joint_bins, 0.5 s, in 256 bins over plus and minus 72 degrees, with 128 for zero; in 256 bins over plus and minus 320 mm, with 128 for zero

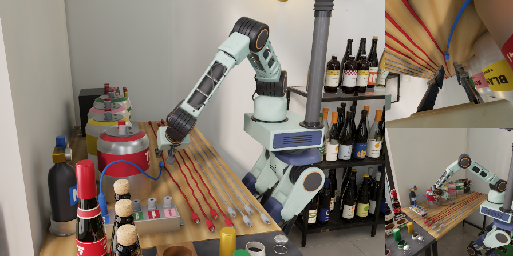R joints -52 52 -22 92 -28 70 -40, 481 109 82, 6 -78 -62, 100 5 5, 30. Torso joints 325. Base. Camera 671 1325 551, -22 -93 -29, -97 23 0

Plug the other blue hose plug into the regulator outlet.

132 132 130 126 130 125 126 55 128 128 128 128
